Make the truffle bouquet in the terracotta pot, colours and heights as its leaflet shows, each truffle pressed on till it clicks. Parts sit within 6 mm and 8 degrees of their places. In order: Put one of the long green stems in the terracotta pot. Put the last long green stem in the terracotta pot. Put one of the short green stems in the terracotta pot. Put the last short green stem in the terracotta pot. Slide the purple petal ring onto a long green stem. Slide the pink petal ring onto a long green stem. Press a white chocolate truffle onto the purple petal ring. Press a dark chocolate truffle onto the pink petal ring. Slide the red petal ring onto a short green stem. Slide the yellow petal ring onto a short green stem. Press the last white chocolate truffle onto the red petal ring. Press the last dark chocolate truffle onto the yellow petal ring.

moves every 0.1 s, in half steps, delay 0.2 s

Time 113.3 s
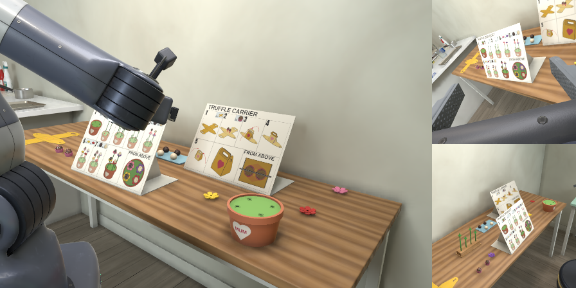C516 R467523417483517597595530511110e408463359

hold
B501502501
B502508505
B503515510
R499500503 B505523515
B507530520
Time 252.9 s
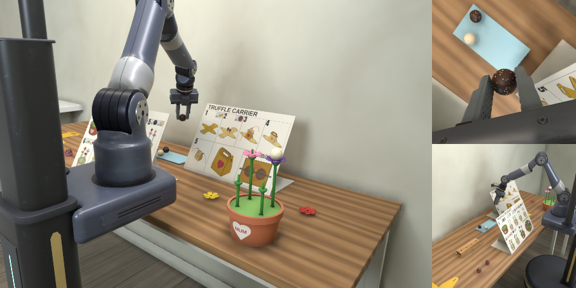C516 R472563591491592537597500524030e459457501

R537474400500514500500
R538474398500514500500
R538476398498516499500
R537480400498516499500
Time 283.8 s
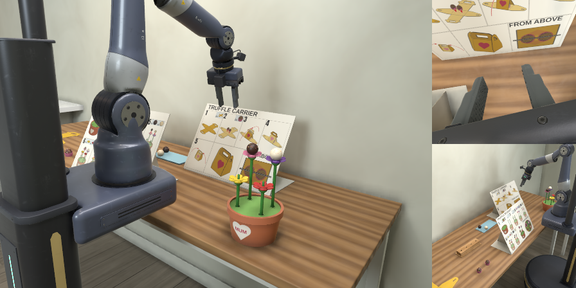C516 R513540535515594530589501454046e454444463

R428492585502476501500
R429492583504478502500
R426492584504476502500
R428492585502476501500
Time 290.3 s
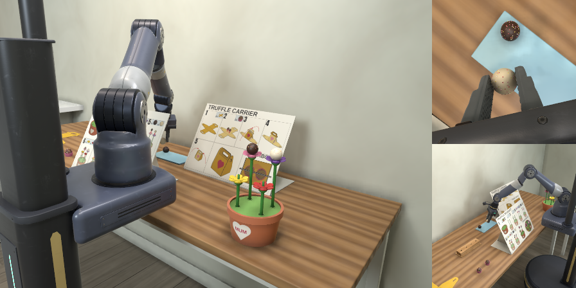C516 R448592611492593537597499523030e450478525

R569468418498520499500
R572468415500520500500
R569468418500518500500
R570468416498520499500
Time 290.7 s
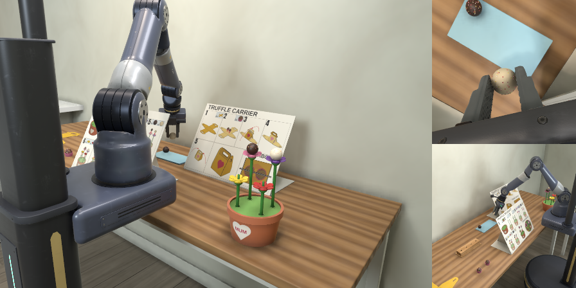C516 R463584594497593537600500509030e456466513

R570468416498520499500
R570468416500520500500
R569468418500520500500
R570470419498518499500
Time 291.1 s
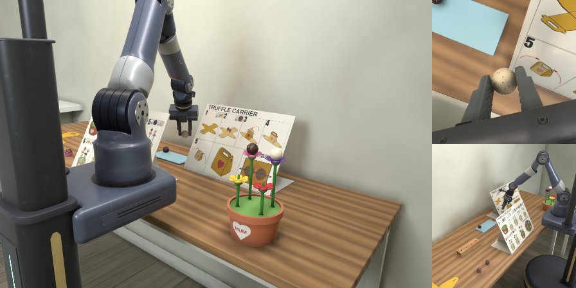C516 R478577575503593537600500494030e460457499

R570470419498518499500
R569468418500520500500
R569468418500520500500
R571468417498520499500
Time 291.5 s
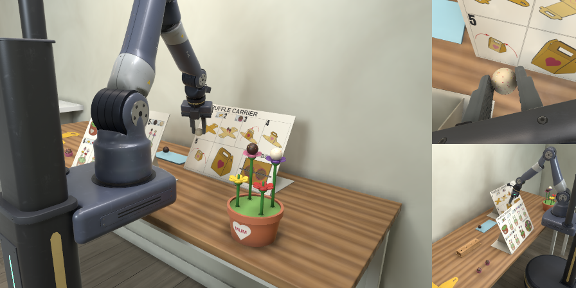C516 R493570558508593537598500480030e463451486

R570470419498520499500
R569470418500520500500
R571468417500520500500
R570468416498520499500
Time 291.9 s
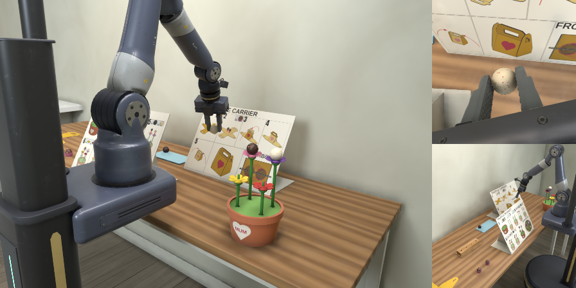C516 R509564539513593535594500465030e463447473

R568468415498520499500
R562468412498520499500
R558468408498520499500
R551468405498522499500
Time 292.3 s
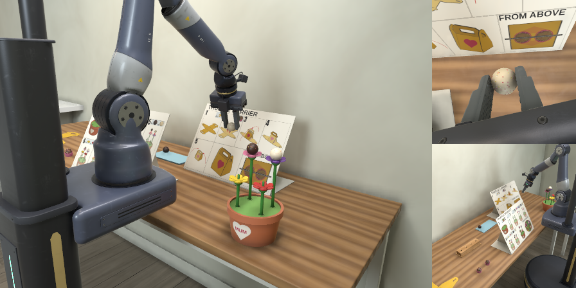C516 R523557521518593533587500451030e461445464

R541468402498522499500
R534466397500522500500
R524468396500522500500
R514470393498522499500
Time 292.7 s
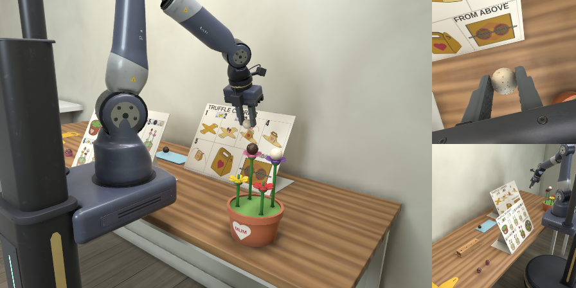C516 R533549499523593529578500438030e456443457

R502472394498520499500
R493472395498520499500
R484476395497520501500
R479482397497520501500
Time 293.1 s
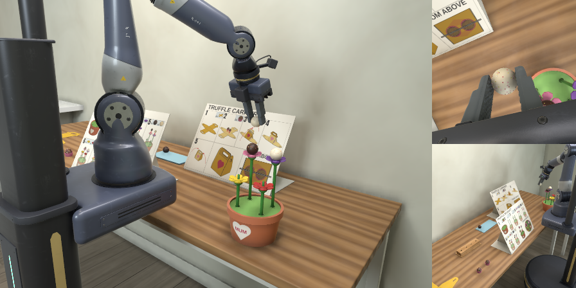C516 R535543476528592526567500426030e446443453

R478496398498520499500
R476516402500518500500
R480542417499516502500
R484564432497514501500
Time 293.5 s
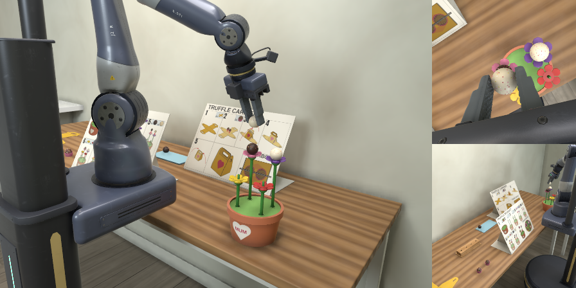C516 R529541453532592521556500417030e440443454

R490578453497508501500
R495582473497504501500
R498570486
R498546495
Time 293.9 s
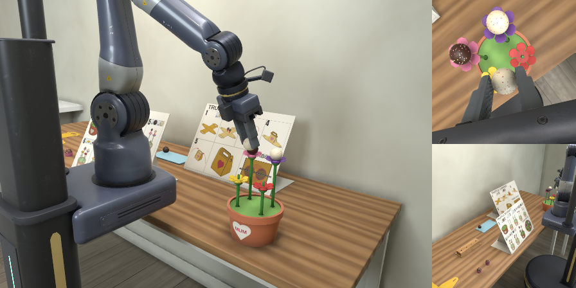C516 R526553441533593519549500413030e447443452

R498522499
hold
hold
hold
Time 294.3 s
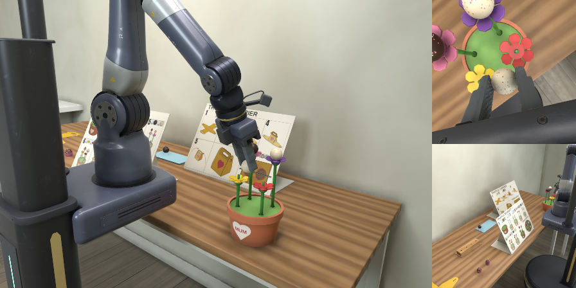C516 R526564439533593518548500412030e457444448

hold
R502500501
R501502503
hold
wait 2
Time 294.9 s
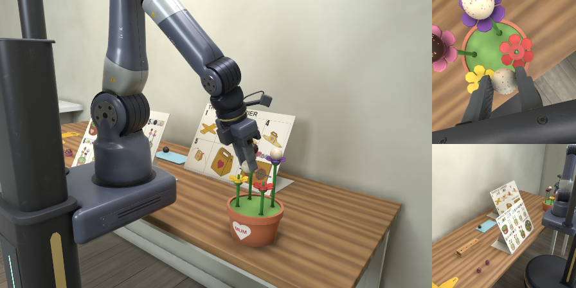C516 R526564439533593518548500412030e457444448

R517502497
R533506496
R538510494
R537510493501502498500
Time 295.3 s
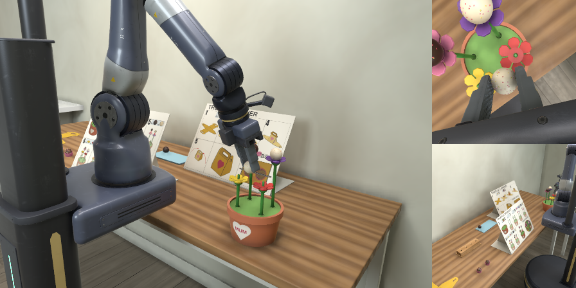C516 R530565439532593518548500412030e461444447

R529510496
R516510499500500500500
R507512499
R503512499
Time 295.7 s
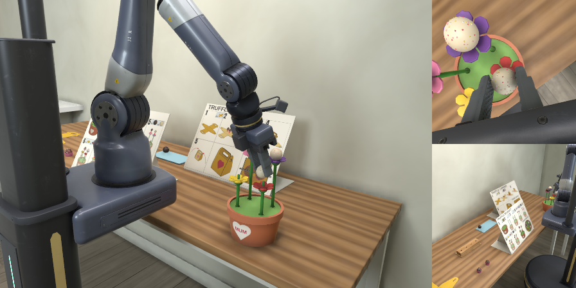C516 R536567438533593518548500412030e468446445

R500514500
R497516501
R499516502
R500516500
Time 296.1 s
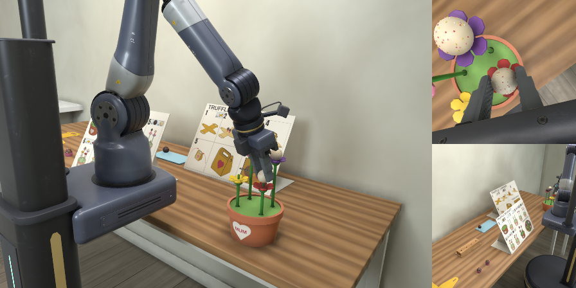C516 R536571438533593518548500412031e471447444

R500516500
R500512500
R497514501
R499516502
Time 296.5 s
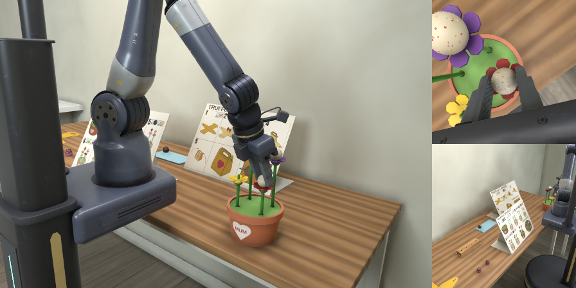C516 R536573438533593518548500412031e473448443

R499516502
hold
hold
R498506504
R498500504501500503510
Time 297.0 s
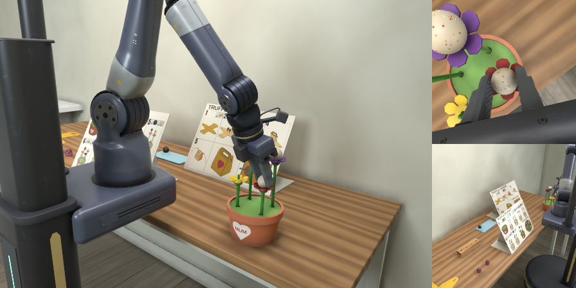C516 R536573438534592518548499412031e473448443

hold
R497500501
R500498500
R500494500
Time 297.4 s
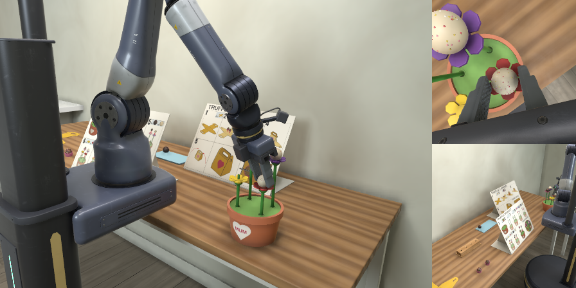C516 R536573438533593518548500412041e473448443

R500482500
R499464502
R500436504
R499414511500498500506
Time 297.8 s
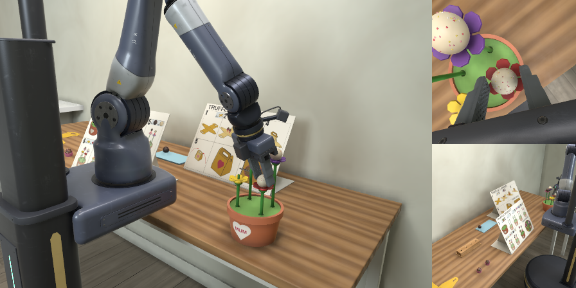C516 R536570438533593518548500412041e469446445

R498408528500494500500
R498412546500492500500
R496438569500488500500
R493466588502484501500
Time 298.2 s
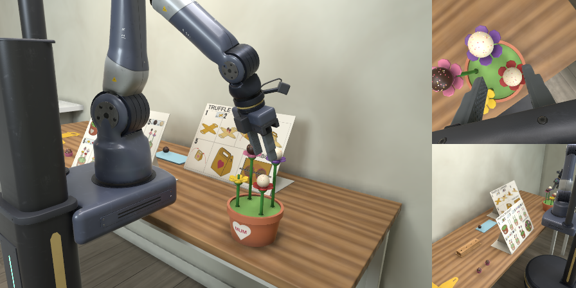C516 R536552442533593518550500413047e452443451

R491490602502480501500
R489506606502480501500
R484516606502480501500
R482518607502480501500
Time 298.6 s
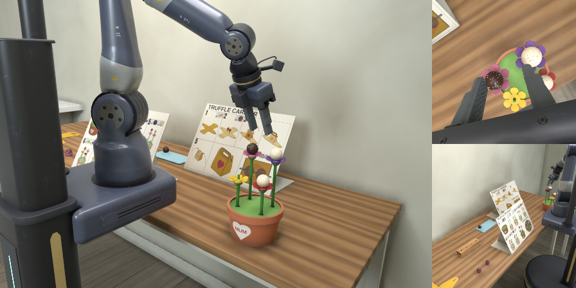C516 R534545459530593522559499419047e447443453

R476518604503480499500
R472518604503480499500
R468518602502480501500
R465518601502480501500
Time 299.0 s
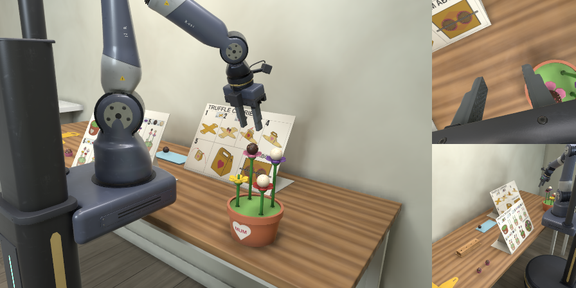C516 R530549485526593527571500430047e449443454

R460518601503478499500
R457518599503478499500
R453518597502480501500
R450518594502480501500
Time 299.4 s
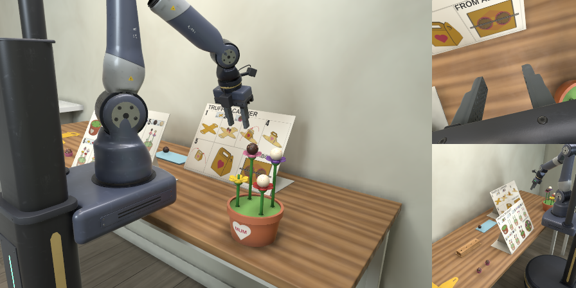C516 R523552505523593530580500440047e452443457

R448518593502480501500
R447518592502480501500
R445518591502480501500
R444518593502480501500
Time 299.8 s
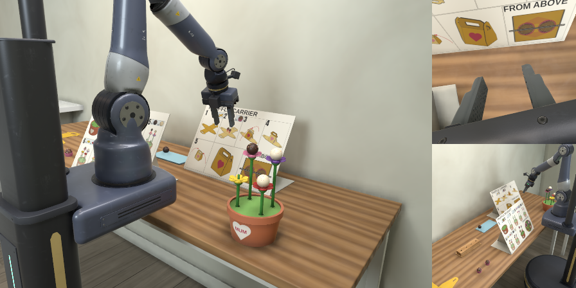C516 R511556529517593533589500455047e457444466

R445518591502480501500
R444518593502480501500
R444518593502480501500
R445518591502480501500
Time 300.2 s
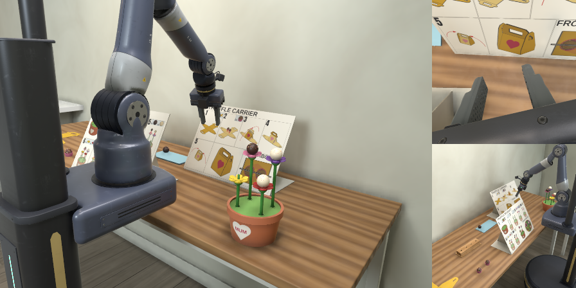C516 R498560549512593536595500468047e459447478

R445518591502480501500
R446518589502480501500
R445518591502480501500
R444518593502480501500
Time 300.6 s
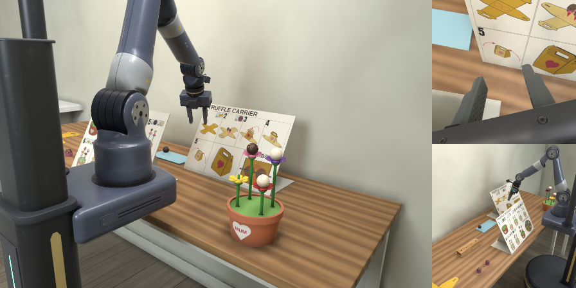C516 R486564570507593537598500483047e459452491

R444518593502480501500
R446516589502480501500
R445516591502480501500
R445518591502480501500
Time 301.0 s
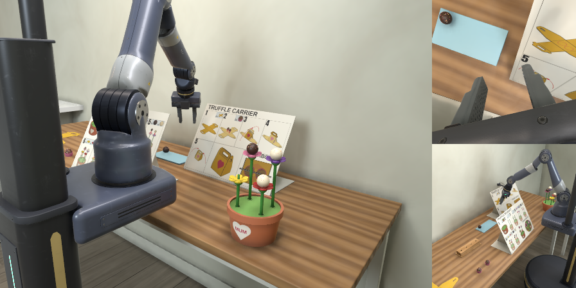C516 R474568590501592538600500497047e457460506

R447518587502482501500
R447520586502482501500
R448528584502482501500
R453538579503482499500
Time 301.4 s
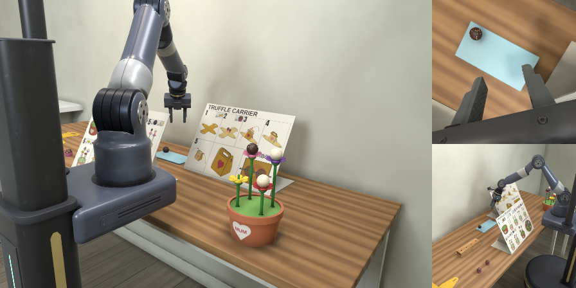C516 R461572610495592538599500512047e453472520

R457550570503484499500
R463562558502488501500
R476572541502490501500
R484578528
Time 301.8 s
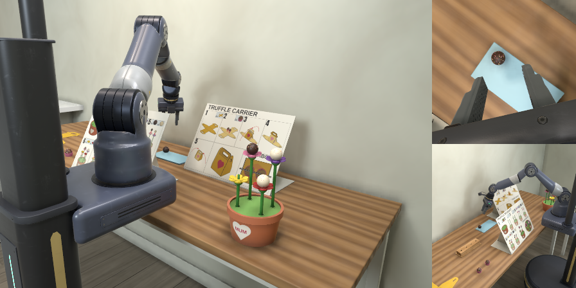C516 R451581627491592537597500524047e450488532

R491564514502496501500
R496542503
R501520498
hold
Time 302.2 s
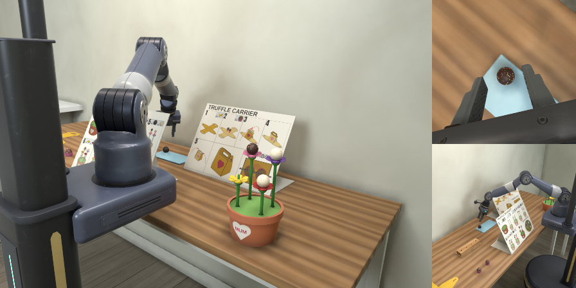C516 R448597633489592537596500529047e450500538

hold
hold
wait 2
R500496496
R501496494
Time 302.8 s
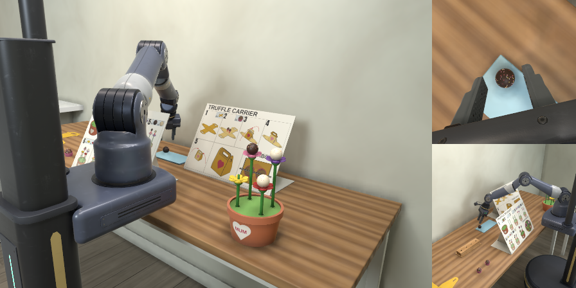C516 R448598633489592537596500529047e450500538

hold
hold
hold
R499508497
R496522498
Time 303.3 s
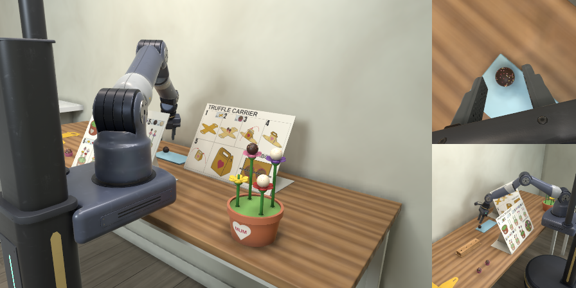C516 R448598632489592537596500529047e450500538

R495534497
R495542497
R495542496
R499534497
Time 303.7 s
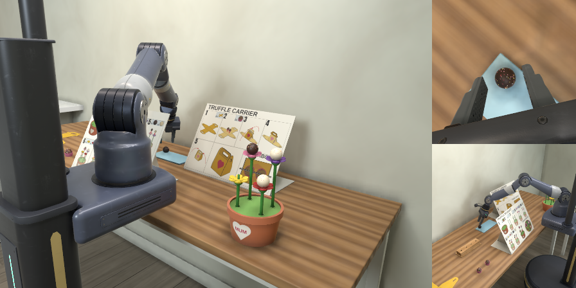C516 R447604632489592537596500529047e449504539

R499522497
R501512498
hold
R501502498
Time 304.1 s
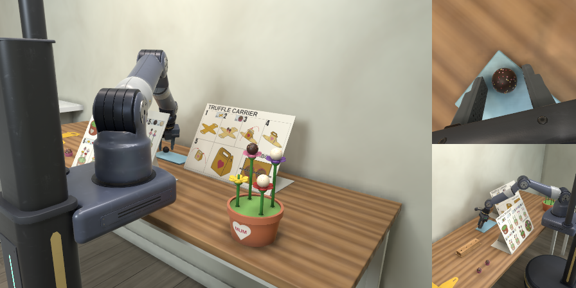C516 R447611632489592537596500529047e449508541

hold
R499498497
hold
hold
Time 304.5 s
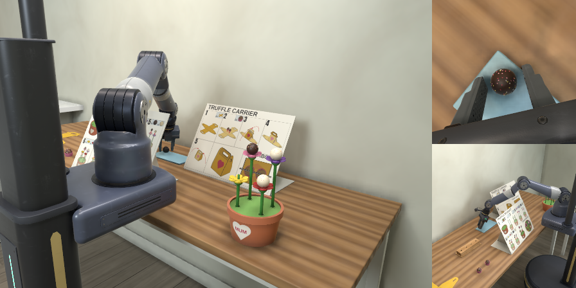C516 R447612632489592537596500529047e449509541

R501498498500500500474
hold
hold
hold
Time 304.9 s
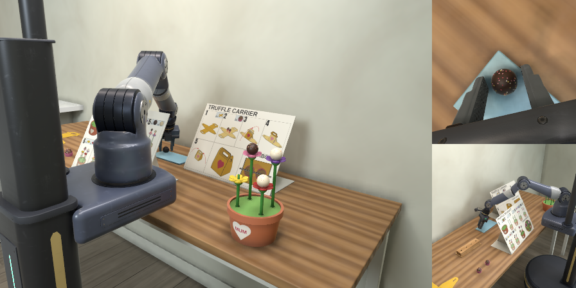C516 R447612632489592537596500529035e449509541

hold
hold
R500488496
R500472496
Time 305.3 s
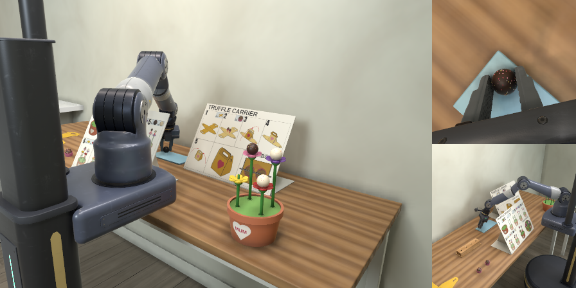C516 R447612632489592537596500529030e449509541

R501446494500502500500
R503418488
R507400477500502500500
R514398462500506500500
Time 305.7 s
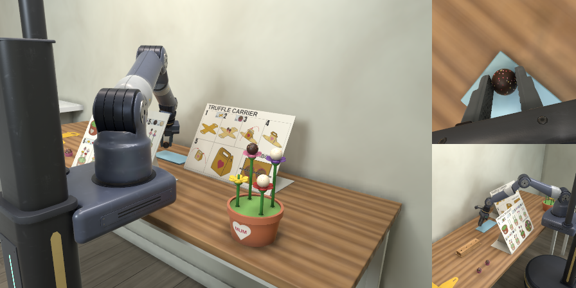C516 R447601631489592538596500528030e449500538

R520410445498508499500
R525420430498510499500
R529432416500512500500
R532446407500514500500
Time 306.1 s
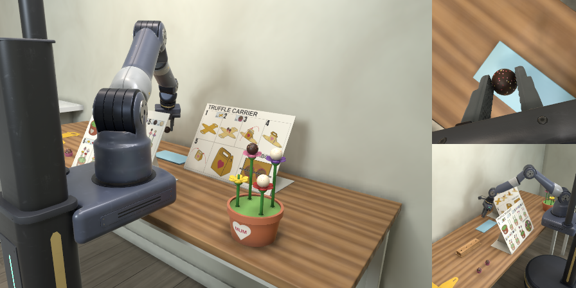C516 R451581620492592538598500522030e450480527

R534454403498514499500
R534460403498514499500
R536462402500514500500
R534460401500514500500
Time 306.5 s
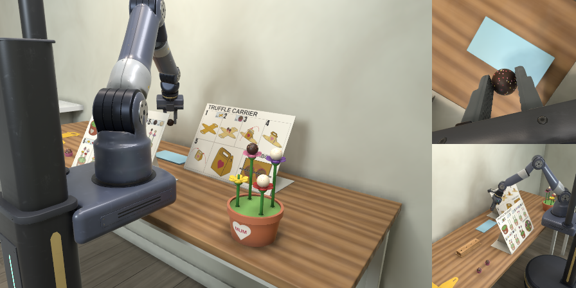C516 R458570600496592539599499512030e452464511

R535460399498514499500
R534462401497514501500
R536462402499516502500
R537464400500516500500
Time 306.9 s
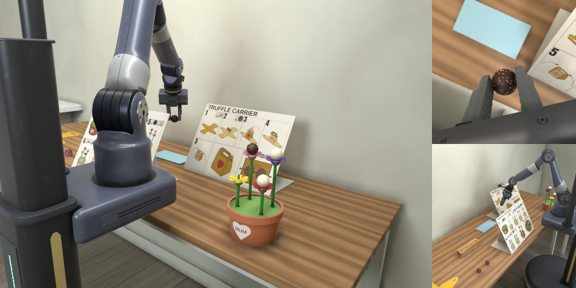C516 R465562579500592539600500501030e453452493

R535468399498514499500
R535472399498514499500
R538476398498516499500
R539480397500516500500
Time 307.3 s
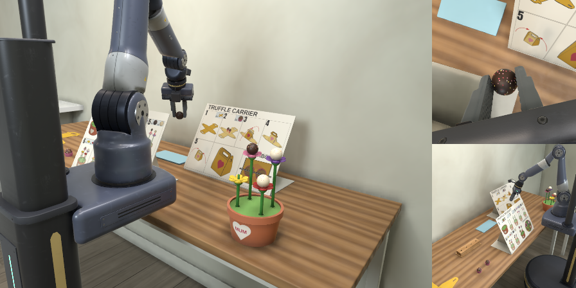C516 R472555560503592539600500491030e452446478

R538486398500516500500
R537490396498516499500
R537494396498516499500
R540500395498514499500
